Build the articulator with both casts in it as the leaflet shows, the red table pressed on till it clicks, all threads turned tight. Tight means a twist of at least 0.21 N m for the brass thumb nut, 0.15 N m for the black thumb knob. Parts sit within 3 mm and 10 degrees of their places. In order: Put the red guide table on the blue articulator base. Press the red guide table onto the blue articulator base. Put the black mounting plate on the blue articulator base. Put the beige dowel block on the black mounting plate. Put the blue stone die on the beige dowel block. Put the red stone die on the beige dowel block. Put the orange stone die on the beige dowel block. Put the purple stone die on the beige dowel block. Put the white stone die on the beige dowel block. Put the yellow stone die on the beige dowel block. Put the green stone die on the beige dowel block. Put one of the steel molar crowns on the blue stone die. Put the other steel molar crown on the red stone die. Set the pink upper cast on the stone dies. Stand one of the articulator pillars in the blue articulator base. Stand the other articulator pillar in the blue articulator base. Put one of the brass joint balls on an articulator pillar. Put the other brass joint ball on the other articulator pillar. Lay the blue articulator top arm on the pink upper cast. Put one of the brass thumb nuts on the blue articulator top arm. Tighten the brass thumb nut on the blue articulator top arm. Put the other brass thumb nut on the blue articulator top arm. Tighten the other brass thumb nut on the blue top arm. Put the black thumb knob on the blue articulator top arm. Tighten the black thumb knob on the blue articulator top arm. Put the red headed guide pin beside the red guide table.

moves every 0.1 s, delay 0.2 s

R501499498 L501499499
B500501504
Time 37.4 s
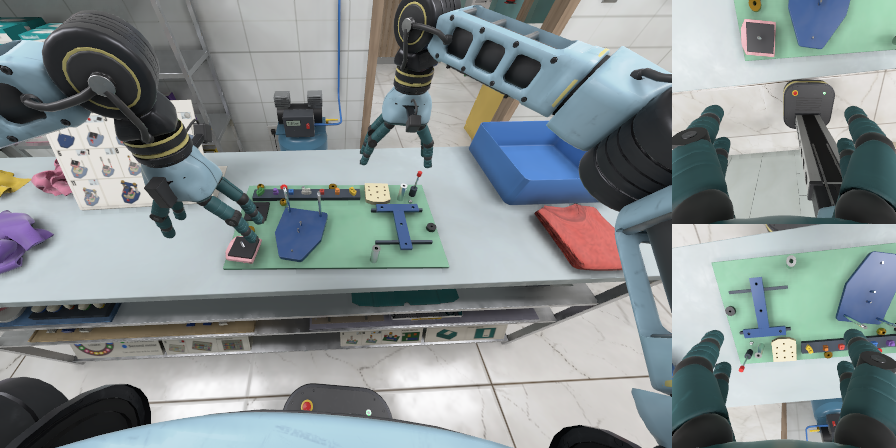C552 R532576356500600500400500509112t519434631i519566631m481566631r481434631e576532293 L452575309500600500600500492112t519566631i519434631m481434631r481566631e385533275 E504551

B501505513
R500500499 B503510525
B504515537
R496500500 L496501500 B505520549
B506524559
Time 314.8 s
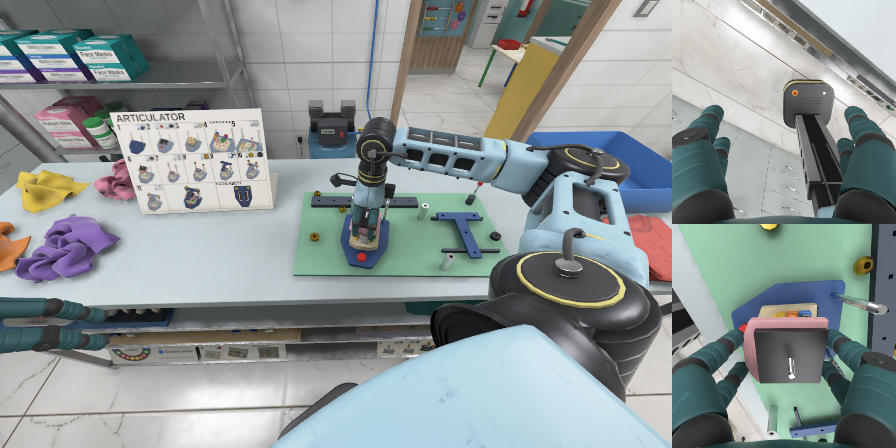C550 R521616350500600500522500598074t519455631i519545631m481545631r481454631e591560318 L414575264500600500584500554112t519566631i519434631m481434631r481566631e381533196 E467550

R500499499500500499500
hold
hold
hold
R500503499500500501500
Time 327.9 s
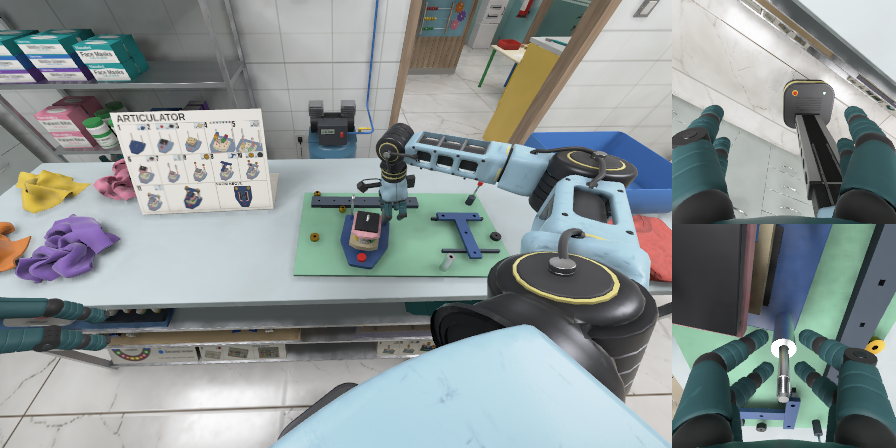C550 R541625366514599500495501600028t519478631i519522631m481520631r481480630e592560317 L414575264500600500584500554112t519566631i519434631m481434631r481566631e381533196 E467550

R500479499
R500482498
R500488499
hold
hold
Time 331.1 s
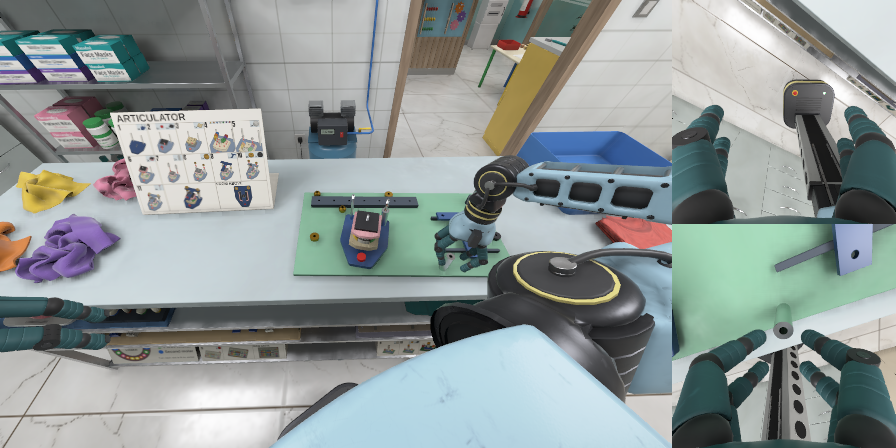C550 R571624325495599487594500465032t519476631i519524631m481524631r481476631e613537276 L414575264500600500584500554112t519566631i519434631m481434631r481566631e381533196 E467550

hold
hold
hold
hold
hold
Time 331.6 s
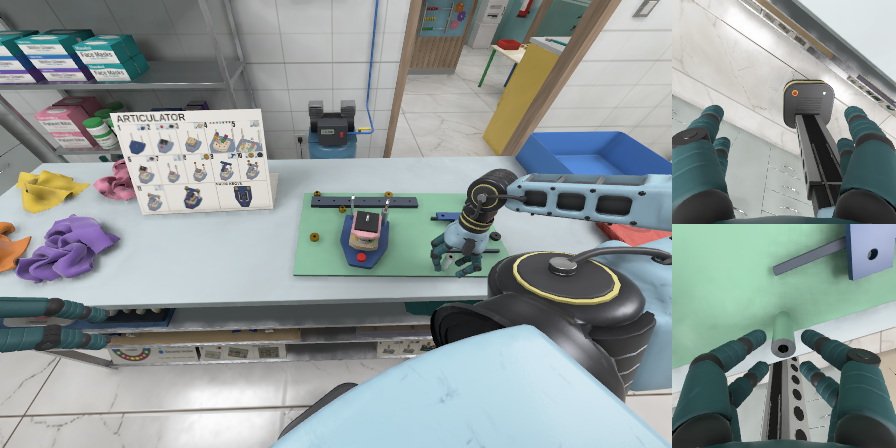C550 R571629325495599487594500465032t519476631i519524631m481524631r481476631e613538277 L414575264500600500584500554112t519566631i519434631m481434631r481566631e381534196 E467550

Rt500511500i500489500m500488500r500511500
hold
R500500499t500502500i500498500m500498500r500503500
Rt500504499i500493498m500493498r500508498
Rt500507497i500487495m500489495r500512495
Rt500512496i500482493m500483493r500517493
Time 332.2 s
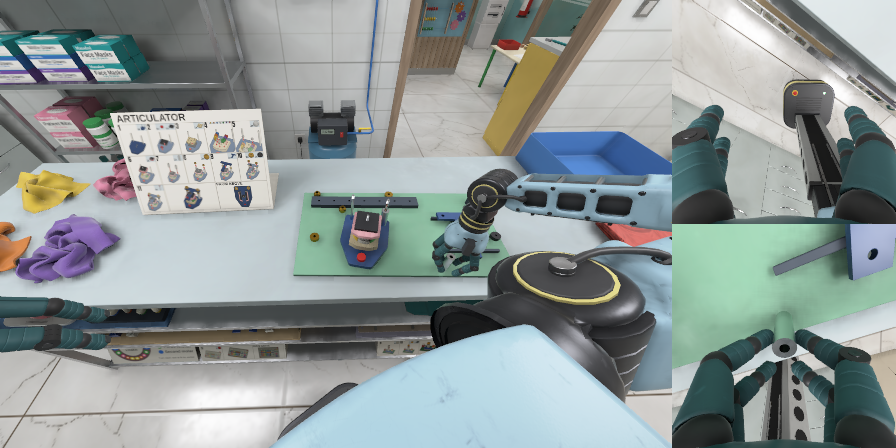C550 R571629325495599487594500465020t519482631i519518631m481516631r481484631e613538277 L414575264500600500584500554112t519566631i519434631m481434631r481566631e381534196 E467550

Ri500484494
Rt500511496i500484494m500492497
Rr500506497
hold
hold
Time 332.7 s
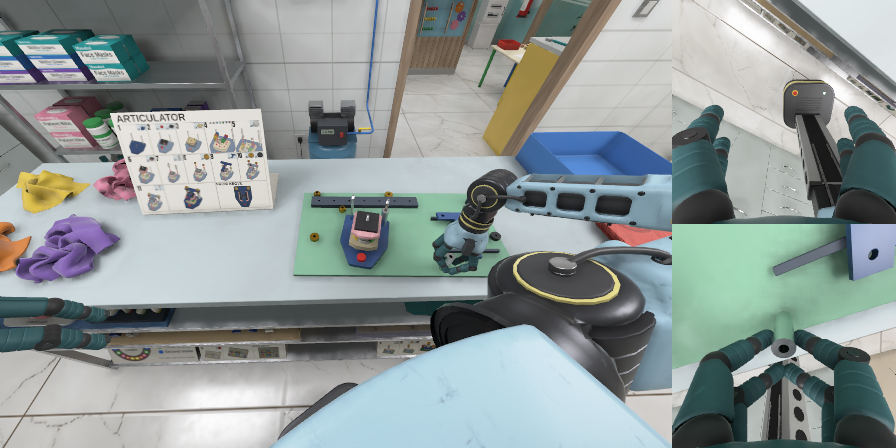C550 R571630325495599487594500465015t519484630i519516630m481506627r481494627e613538277 L414575264500600500584500554112t519566631i519434631m481434631r481566631e381534196 E467550

R499492500500502500500
R495484503500504500500
R482478510500512500500
R468475519500522500500
R455472529500531500500
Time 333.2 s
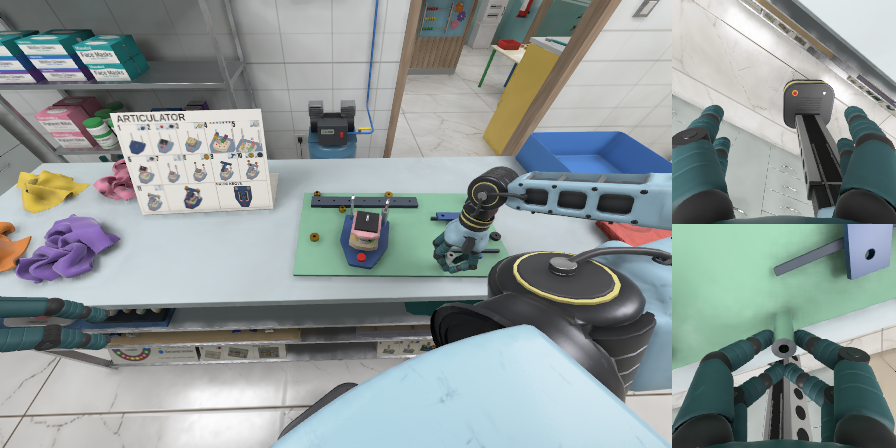C550 R570626326495599487592500462015t519484630i519516631m481506628r481494627e613538277 L414575264500600500584500554112t519566631i519434631m481434631r481566631e381534196 E467550

R447470535500537500500
R443469538500540500500
R442468539500542500500
R442468539501542501500
R443468540501542501500
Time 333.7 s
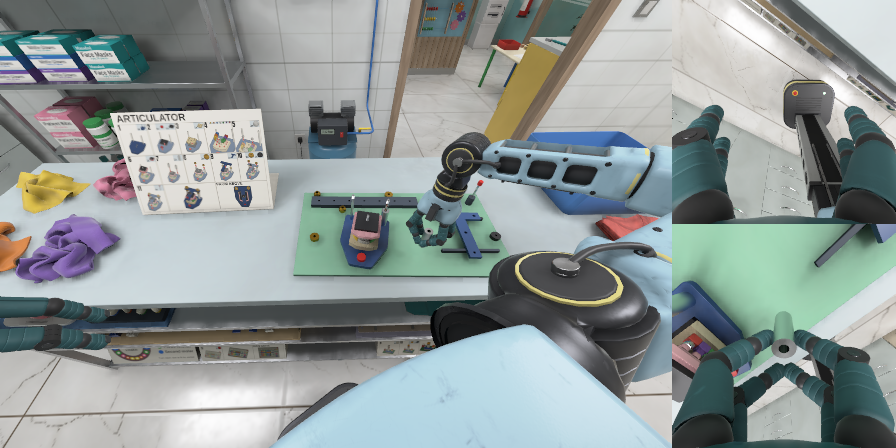C550 R550614340490599491563499423015t519484630i519516631m481506628r481494627e608546295 L414575264500600500584500554112t519566631i519434631m481434631r481566631e381533196 E467550

R444468540501542501500
R445468541501542500500
R445468540501542500500e452515547
R446469540501542500500e448510542
R450476537501540500500
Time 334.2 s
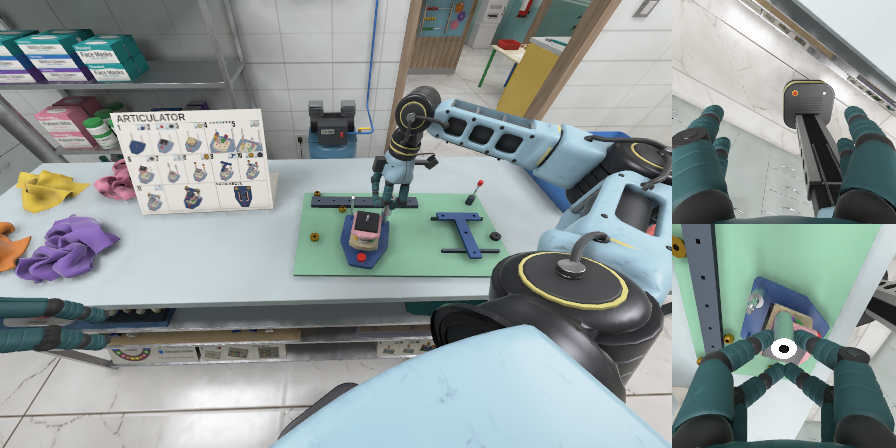C550 R526601358486599498506499400015t519484630i519516631m481506628r481494627e593556317 L414575264500600500584500554112t519566631i519434631m481434631r481566631e381534196 E467550

R457486533501535500500
R471500522501524500500
R485511512501513500500
R496512504
hold
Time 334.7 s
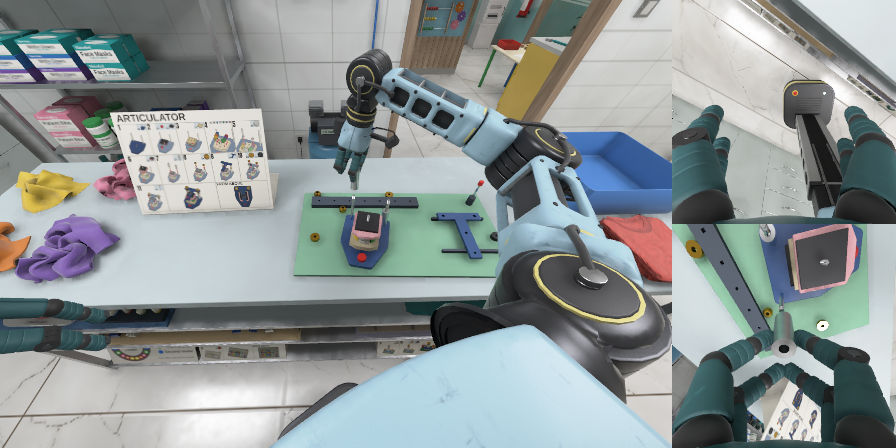C550 R508594373488599505457499410015t519484630i519516631m481506628r481494627e576558328 L414576264500600500584500554112t519566631i519434631m481434631r481566631e382533196 E467550

hold
R500500499501500500500
R500500499
hold
R503501498
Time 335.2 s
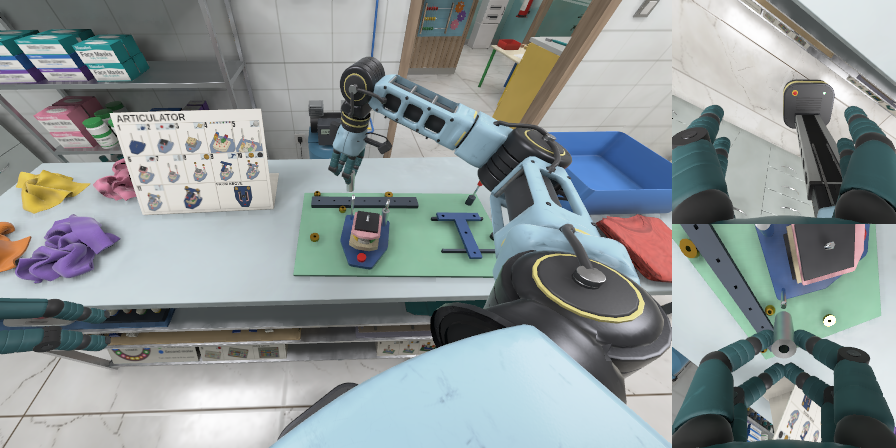C550 R507597374488599506455500411015t519484630i519516631m481506628r481494627e575559328 L414575264500600500584500554112t519566631i519434631m481434631r481566631e381534196 E467550

R507504496500500501500
R508507495
R507510495
R504510497
R502510498
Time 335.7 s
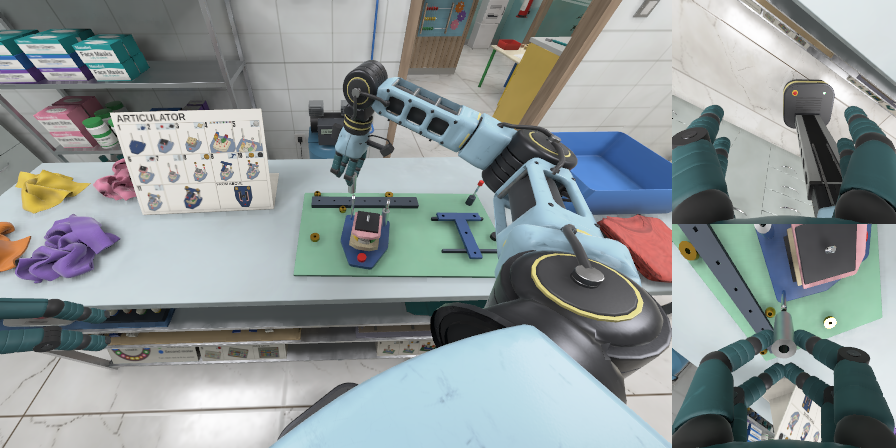C550 R509599373487599506455500411015t519484630i519516631m481506628r481494627e578559327 L414575264500600500584500554112t519566631i519434631m481434631r481566631e381534196 E467550

R501508498
hold
hold
hold
hold
